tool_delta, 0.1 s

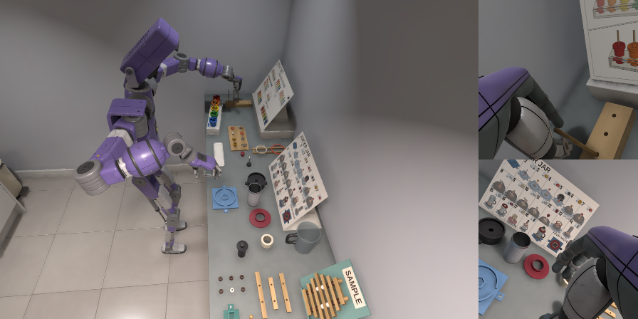R -96 877 751, 0 100 1, 99 0 10, 56, tips 15 11 124, 24 82 125, 6 82 126, -10 40 66. L 36 1082 1717, 5 100 7, -51 9 -86, 8, tips 15 -31 124, 15 -63 126, 7 -44 75, -10 -40 66. Base. Camera 2070, 3 72 69, 100 -4 0

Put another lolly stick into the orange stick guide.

R500500500500500500501t500500500i500500500m500500500r500500500 L500500500500500500495t500496500i501505500m500500500r500500500 B500500500
